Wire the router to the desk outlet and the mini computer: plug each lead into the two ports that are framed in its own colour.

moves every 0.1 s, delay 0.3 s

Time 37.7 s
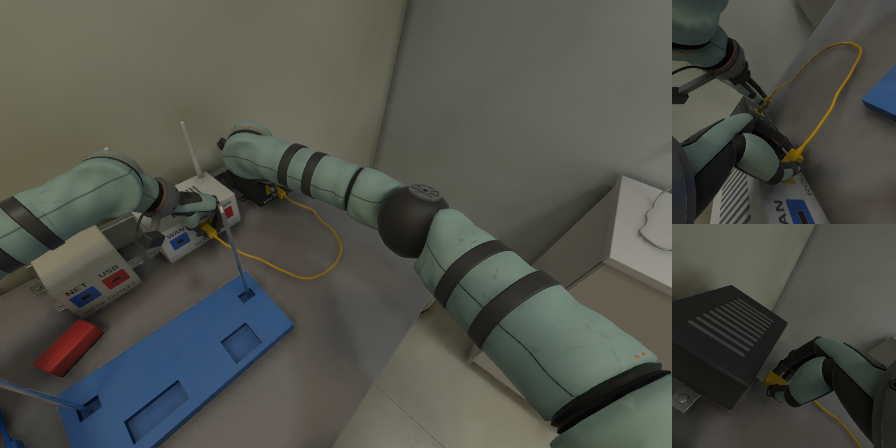C547 R475609376480597514569504572012t513526605i519550606m503552605e530561310 L445609343496600507432503426012t513474604i518450605m503451605e395566259

L503499497
L503498497
hold
hold
Lt500489497i500505499m501505498
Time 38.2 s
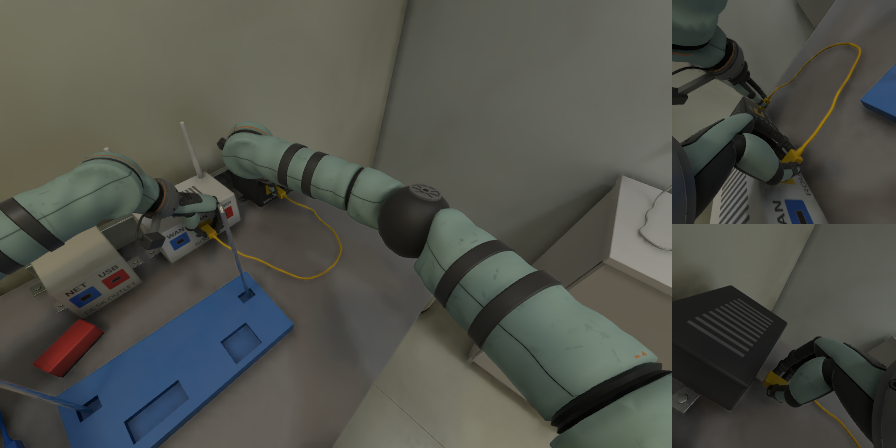C547 R475609376480597514569504572012t513526605i519550606m503552605e530561310 L445609343496600508432503426012t512475604i518450605m502451605e395566259

Lt500496499i500502499m500502499
Lt500501500i500499500m500499500
Lt500501500i500499500m500499500
Lt500501500i500498500m500498500
Lt500502500i500497500m500498500
L501499499t501504500i500495500m500494500
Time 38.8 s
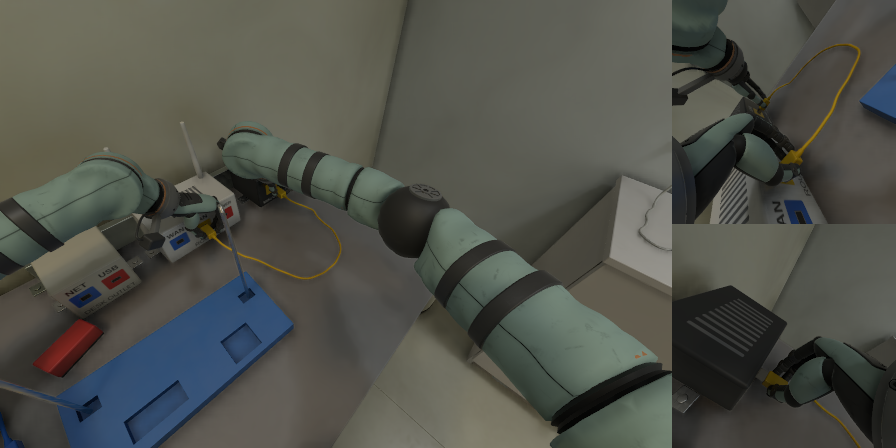C547 R475609376480597514569504572012t513526605i519550606m503552605e530561310 L445609342496600508432503426015t511477604i518449605m502449605e395566259

Lt501504500i500495500m500493500
Lt501501500m501495500
Lt501500500i500498500
hold
hold
